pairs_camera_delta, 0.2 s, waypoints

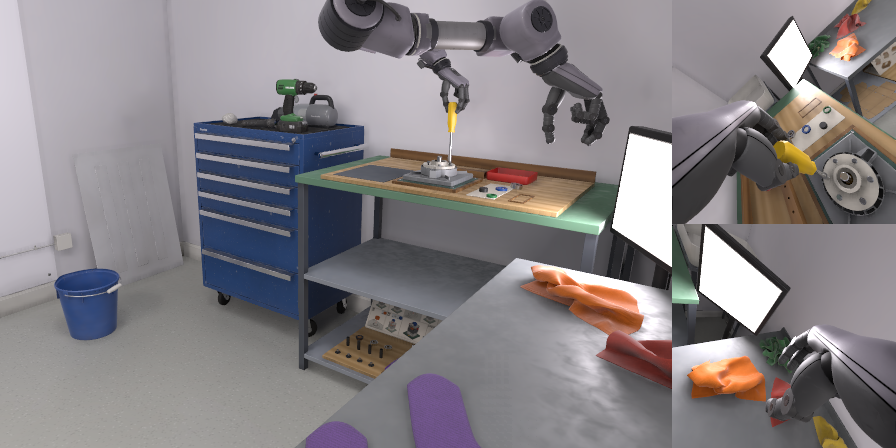R 442 -165 1005, -2 96 29, 100 2 -2, 53, tips 15 13 124, 24 81 125, 5 81 126, -11 40 66, -27 38 59. L 400 -391 1804, 1 95 31, -77 -19 61, 19, tips 16 -27 124, 22 -63 126, 5 -59 125, -12 -43 56, -28 -40 51. Base. Camera 1243, 1 -96 -29

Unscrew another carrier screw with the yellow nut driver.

R: position x=+0 y=+0 z=-1 grip=+1 thumb thumb_x=+1 thumb_y=-1 thumb_z=+0 index index_x=+0 index_y=+0 index_z=+0 middle middle_x=+0 middle_y=+0 middle_z=+0 ring ring_x=+0 ring_y=+0 ring_z=+0 little little_x=+0 little_y=+0 little_z=+0 | L: position x=+1 y=-2 z=+0 rotation rx=-0.9 ry=+29.3 rz=+8.5 grip=-15 thumb thumb_x=+5 thumb_y=-37 thumb_z=-16 index index_x=-2 index_y=+27 index_z=-12 middle middle_x=+0 middle_y=+13 middle_z=-7 ring ring_x=+0 ring_y=+0 ring_z=+0 little little_x=+0 little_y=+0 little_z=+0
